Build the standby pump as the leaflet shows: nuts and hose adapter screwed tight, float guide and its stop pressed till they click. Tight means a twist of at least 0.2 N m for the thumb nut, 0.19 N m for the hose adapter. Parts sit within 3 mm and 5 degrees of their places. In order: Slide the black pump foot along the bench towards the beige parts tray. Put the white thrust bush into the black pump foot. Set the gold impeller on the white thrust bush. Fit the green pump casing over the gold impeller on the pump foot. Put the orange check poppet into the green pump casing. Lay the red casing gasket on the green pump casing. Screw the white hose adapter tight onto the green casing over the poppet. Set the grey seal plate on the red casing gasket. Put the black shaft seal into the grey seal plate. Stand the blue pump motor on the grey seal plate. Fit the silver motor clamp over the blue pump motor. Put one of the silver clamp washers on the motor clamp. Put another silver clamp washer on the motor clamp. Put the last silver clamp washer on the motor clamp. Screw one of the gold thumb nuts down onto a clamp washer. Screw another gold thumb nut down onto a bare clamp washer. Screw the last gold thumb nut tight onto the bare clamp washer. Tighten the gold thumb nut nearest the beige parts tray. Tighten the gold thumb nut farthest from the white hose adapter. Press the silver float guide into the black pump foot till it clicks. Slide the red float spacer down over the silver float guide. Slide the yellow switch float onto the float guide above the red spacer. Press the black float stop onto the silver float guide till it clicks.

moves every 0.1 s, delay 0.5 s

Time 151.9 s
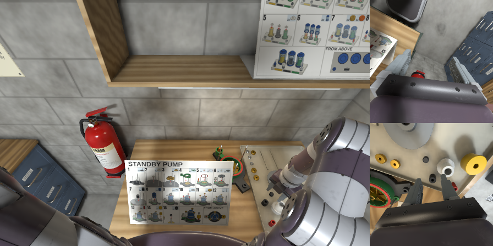C544 R602681318499600501549501413044e582561294 L405650279500600500404500472094e445539262

hold
hold
hold
R499499500
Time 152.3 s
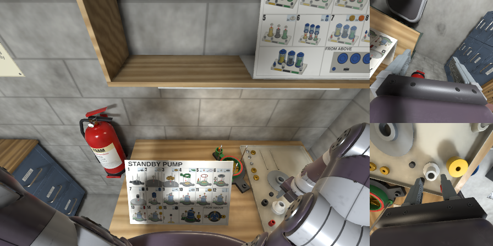C544 R606680313500600501547501412044e584561291 L405650279500600500404500472094e445539262

hold
hold
hold
R500505500
R500512500
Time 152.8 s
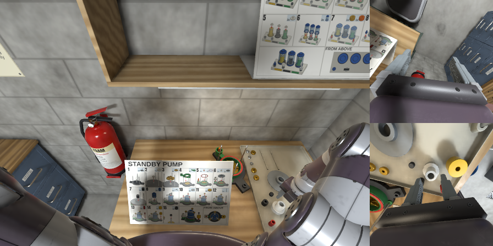C544 R606680313500600500547500412044e584561291 L405650279500600500404500472094e445539262

R500517500
R500519499
R501516499
R500511500
R499506500
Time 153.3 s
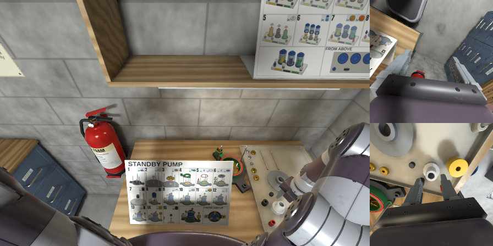C544 R606682313500600500547500412044e585562293 L405650279500600500404500472094e445539262

hold
R500499499
R500499499500500500460
R500499500500500500460
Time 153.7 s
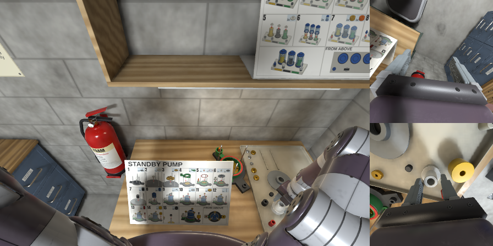C544 R606690313500600500547500412044e588568295 L405650279500600500404500472094e444539262

R500499500500500500460
R500500499500500500490
R500500499500500500490
R500499500500500500490
